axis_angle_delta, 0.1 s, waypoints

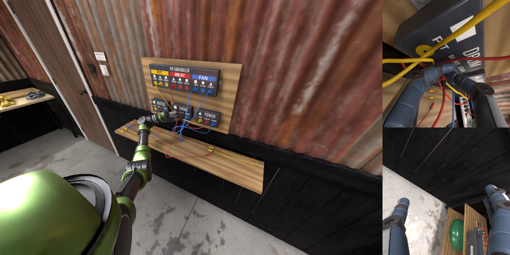R 382 -244 738, 85 -24 -47, 23 -63 74, 126, tips 0 -75 146, 12 74 147, -12 74 147. L 757 469 1083, 80 -57 -20, -15 -51 84, 0, tips 0 5 141, 12 5 141, -12 -13 148. Base. Head 27 34. Camera 108 42 1515, 73 38 -56, 46 -89 0

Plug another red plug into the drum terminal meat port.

right position: 0.1 -0.1 -0.1; rotation: 0.57 0.43 0.71 0.3; thumb: 0.0 0.0 0.0; index: 0.0 0.0 0.0; middle: 0.0 0.0 0.0
left position: 0.5 -0.1 0.0; rotation: 0.13 -0.79 0.59 0.3; thumb: 0.0 -2.6 -1.7; index: 0.0 1.3 -0.8; middle: 0.0 3.3 -1.9
base: 0.0 0.1 0.0
head: 0.0 0.2
